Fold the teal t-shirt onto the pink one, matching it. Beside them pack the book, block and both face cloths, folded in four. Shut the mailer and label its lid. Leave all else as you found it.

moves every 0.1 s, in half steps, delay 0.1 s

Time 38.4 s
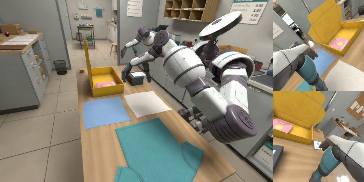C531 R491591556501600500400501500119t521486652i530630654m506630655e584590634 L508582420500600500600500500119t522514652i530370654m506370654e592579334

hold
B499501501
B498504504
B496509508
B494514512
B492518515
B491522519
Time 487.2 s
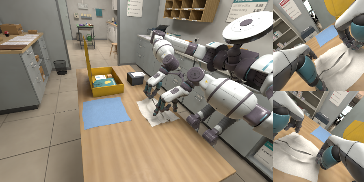C531 R536618431497600499410496456000t523555650i524573654m506565651e552543558 L551618393497600499594504535080t522512652i522378655m508445594e655584317

hold
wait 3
Lt500497501i499497499
hold
Lt500495500i500500499
L502500498t500496501i500501500m501501499
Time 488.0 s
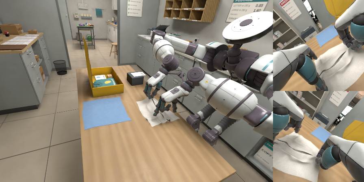C531 R536618431497600499410496456000t523555650i524573654m506565651e552543558 L552618393497600499594504535077t522509653i522379655m508445594e655584317

Lt500486502i500512502m501501497
Lt500499499i500496498m501500500
Lt500494501i500499500m500500499
Lt499507499i499486497m500500501
Lt500501499i500493497
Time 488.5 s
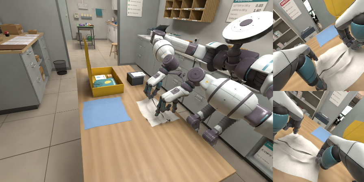C531 R536618431497600499410496456000t523555650i524573654m506565651e552543558 L552618393497600499594504535064t522500655i522387657m509446592e655584317

L500502500i500496498
Lt500499499i500500499
Li500497498
Li500495498
Lt500499500
Lt500490501i499500500m500500498
Lt500501500i500491498m499500500
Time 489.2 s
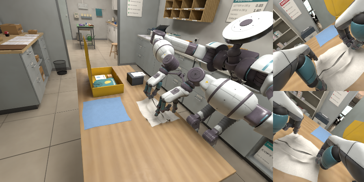C531 R536618431497600499410496456000t523555650i524573654m506565651e552543558 L552618393497600499594504535066t522502653i522386657m509446593e655584317

Lt500503500i500494498
Li500497498m500500501
Li500501499
Lt500494501i500503501
Lt500482501i500514502m500500497
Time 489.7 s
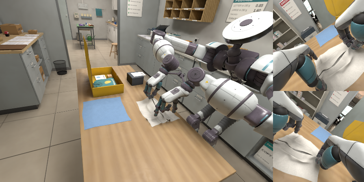C531 R536618431497600499410496456000t523555650i524573654m506565651e552543558 L552618393497600499594504535068t522502653i521382655m508446592e655584317

L502500500t500500499i500502499m500500501
Lt500505499m500500501
Lt500504499i500495499
Lt500500499
L500502500t500499500i500503500
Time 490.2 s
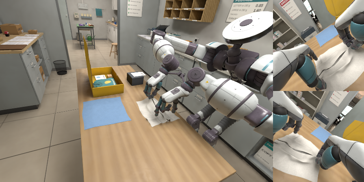C531 R536618431497600499410496456000t523555650i524573654m506565651e552543558 L552618393497600499594504535061t522497653i521385655m509446593e656584317

Lt500491501i501512501m500500498
Lt500499500i500500499m500500501
Lt499500500i500500499m500500501
L500502500t500500499i500499500
L502502500t500491500i500510501m500500498
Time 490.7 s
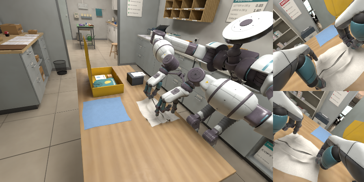C531 R536618431497600499410496456000t523555650i524573654m506565651e552543558 L552618393497600499594504535056t521494653i522389654m509446593e656584317

L502502500t500499500i499504500m500499500
Lt500498500i500502499
L500502500t500499500m500500501
L500504500t500488500i501510500m500501498
Lt500499500i500502500m500501500
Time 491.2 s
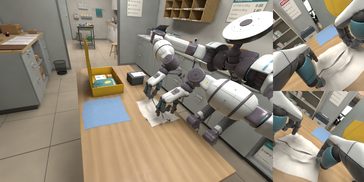C531 R536618431497600499410496456000t523555650i524573654m506565651e552543558 L552619393497600499594504535047t522488653i522395654m509445593e656584317

L502502498t500499500i500503500m500500501
L502502498t500498500i499503500
L500504500t500494500i500507500m500500499
L500504500t501483498i502517498m500500496
L500504500t500499500i500501500m500500501
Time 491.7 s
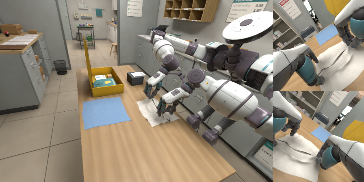C531 R536618431497600499410496456000t523555650i524573654m506565651e552543558 L553620393497600499594503535035t522480653i522405654m509446592e656585317

Lt499501500i499499500m500500502
L500504500t499501501i499500501
L500504500t500496500
L500504500t500495500i500504500
L500506500t501493499i501506499m500500499
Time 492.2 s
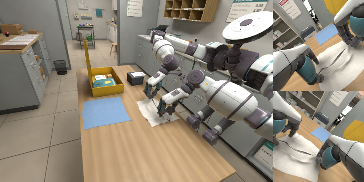C531 R536618431497600499410496456000t523555650i524573654m506565651e552543558 L553621393497600499594503535026t521475653i522411655m509446593e656585317

L500508500t501484497i502515497m500500496
L500510500t500499500i500500501m500499500
L500514500i499495501m500500502
L500516500
L500518500
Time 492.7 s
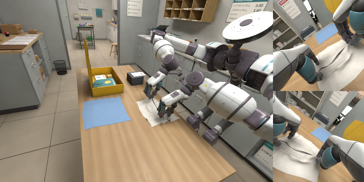C531 R536618431497600499410496456000t523555650i524573654m506565651e552543558 L553623393497600499594504535020t521470653i522414655m509446593e657586317

L500518498
L500518498
L500510500
hold
hold
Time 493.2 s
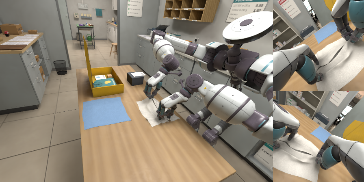C531 R536618431497600499410496456000t523555650i524573654m506565651e552543558 L553626393497600499594503535021t521470653i522413654m509446593e657588317

L500506500t500499500
Lt500498500i500501500
Lt501492499i501507499m500500498
L500506500t502484497i502514497m500501496
L500506500t502480495i503518495
Lt502482495i503516495m500500496
Lt500493499i501506499m500500496
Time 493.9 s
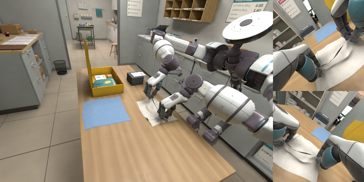C531 R536618431497600499410496456000t523555650i524573654m506565651e552543558 L553627393497600499594503535000t523453649i525429651m509447589e657589317

Lt499502502i499498502m500500496
L502500502m500500496
Lt499503502i499497502m500500496
Lt500503501m500500498
L502502500t499506501i499496501m500500503
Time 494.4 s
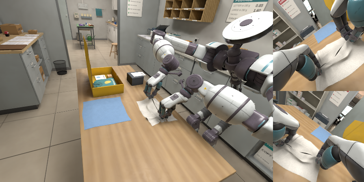C531 R536618431497600499410496456000t523555650i524573654m506565651e552543558 L553627393497600499594504535000t522452651i524428653m509446583e658589317

Lt499508502i499496501m500500506
Lt499508502i499496501
Lt500505502i500497501m500499507
L502504500i500498501
Lt501495499i501507498m500499502
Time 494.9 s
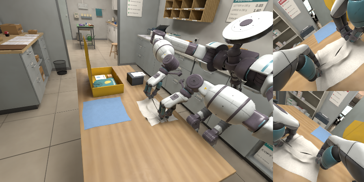C531 R536618431497600499410496456000t523555650i524573654m506565651e552543558 L553627393497600499594504535002t521457652i524422655m509446591e658589317

Lt502485495i503518494m500500496
Lt503477492i504524491
Lt504473488i505526488m500500496
L500502500t504472487i505526487m500500496
Lt504471487i505527487m500500496
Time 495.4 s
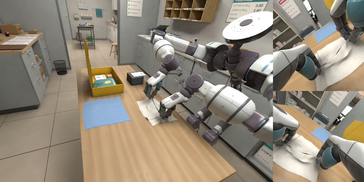C531 R536618431497600499410496456000t523555650i524573654m506565651e552543558 L554627393497600499594503535000t522451651i525431652m509446588e658589317

L502502500i505528487m500500496
Lt504471487m500500496
L502504500t504470486i505530485m500500496
hold
Li505530485m500499498
